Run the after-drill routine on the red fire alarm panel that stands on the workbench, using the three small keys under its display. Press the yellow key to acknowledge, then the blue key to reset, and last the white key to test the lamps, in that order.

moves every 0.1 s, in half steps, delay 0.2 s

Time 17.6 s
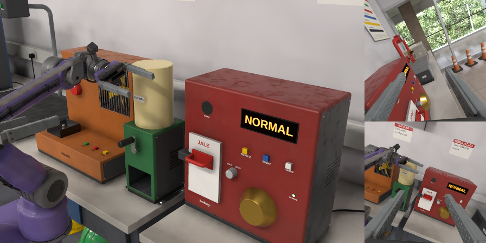C521 R434565419552507585584480450080e333563444 L473571498575507434436534431080e377583450

hold
L502498501502500501500
L502494504505500504500
L502488510511502509500
L502480515518504516500
L503470521521504521500
L505462525524504524500
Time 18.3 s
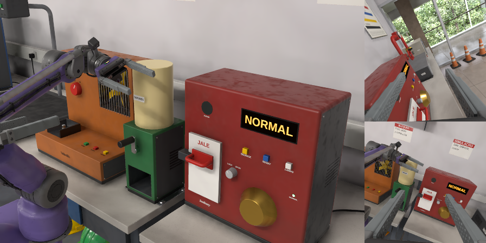C521 R434565419552507585584480450080e333563444 L474568500573517434433535435080e380580453

L505458525526506525500
L506456527526506525497
L515458526526506525500
L527462524526506525480
L545474518526502522500
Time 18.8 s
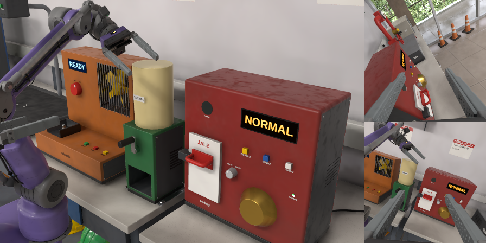C521 R434565419552507585584480450080e333563444 L477556508560552439421531448071e388570468

L563488510527498521478
L576510495528494519500
L584530483528490516482
L583546472528484511500
L577558464527480508484
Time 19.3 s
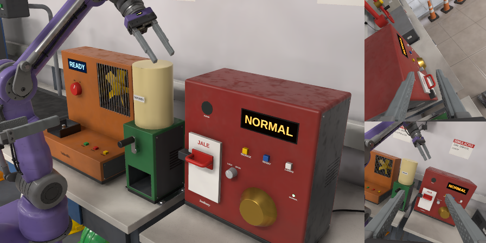C521 R434565419552507585584480450080e333563444 L495558507550576458417528452027e394564487

L567566457529480504500
L558570455528480498486
L549572453525482493500
L542574452525484490500
L538574451525488487500
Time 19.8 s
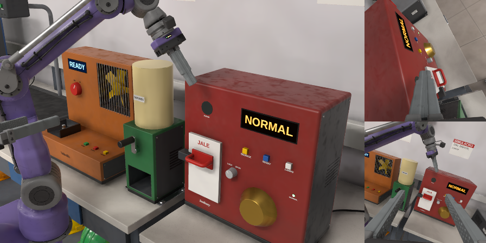C521 R434565419552507585584480450080e333563444 L511574497554583485424539448000e387564491

L535574448523492486500
L532576451522494487500
L532578457522492490500
L534580464523490491500
L538580469527486494500
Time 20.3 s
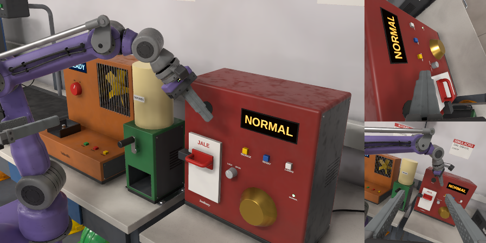C521 R434565419552507585584480450080e333563444 L521597483564576510435560453000e382564499

L537570476525482498500
L532554485521482500500
L524536494516486500500
L514522499510490501500
L506510500504494501500
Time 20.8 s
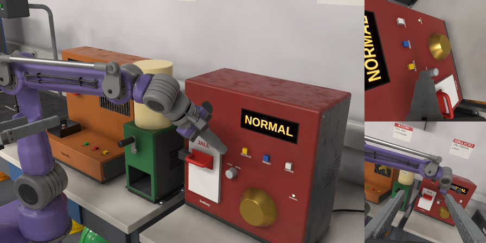C521 R434565419552507585584480450080e333563444 L529611478562571532442570457000e394563499

hold
hold
L502502501
L510504504
L520508507
L531510513
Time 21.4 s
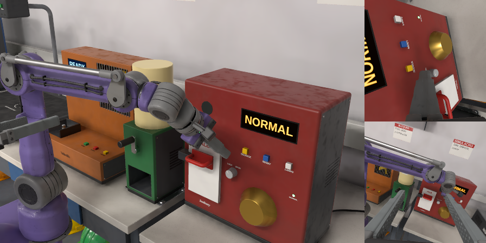C521 R434565419552507585584480450080e333563444 L531613479561571535443570457000e397563498

L537512516
L534510516
L530506518
L523502520
L520500520
